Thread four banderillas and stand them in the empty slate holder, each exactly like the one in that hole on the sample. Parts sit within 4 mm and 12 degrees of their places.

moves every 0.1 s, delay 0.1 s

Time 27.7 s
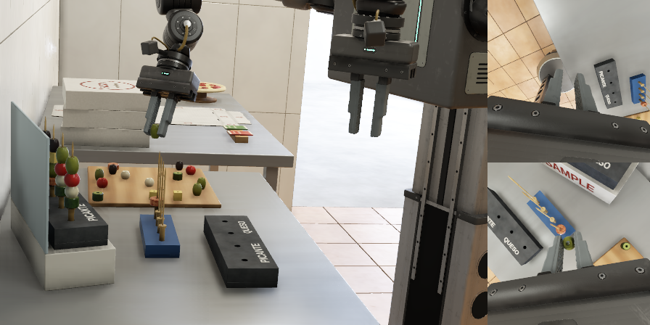C514 R463579610483587453406500534018e459499699 L546552510500600500409500542020e596460482

R504499486e496495482
R507499477
R508500472
R508504476
R505507483
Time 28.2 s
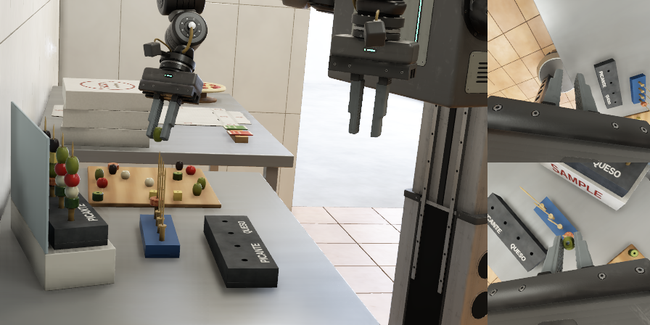C514 R465579601483587453406500534018e457497690 L546552510500600500409500542020e596460482

R502510492
R501513498
R500517500
R500521500
R501528500
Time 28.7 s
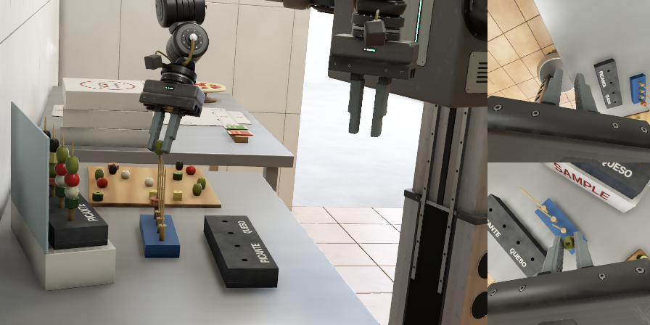C514 R466586598483587453406500534018e456501684 L546552510500600500409500542020e596460482

R501534500e500525499
R500538501e502526497
R500536501
R500529501
R500521500
